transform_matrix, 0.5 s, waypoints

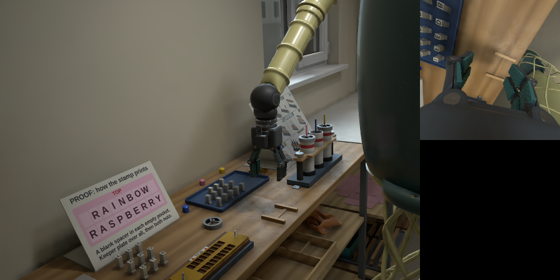R 555 -34 122, 0 0 -100, -93 -36 0, 73. Camera -252 756 558, 78 -56 -27, -60 -79 -8
matrix: 0.363 -0.932 0.003 0.555 -0.932 -0.363 0.004 -0.034 -0.003 -0.004 -1.000 0.122; gripper: 0.073

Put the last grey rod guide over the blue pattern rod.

matrix: -0.038 -0.999 0.001 0.594 -0.999 0.038 0.001 0.150 -0.001 -0.001 -1.000 0.056
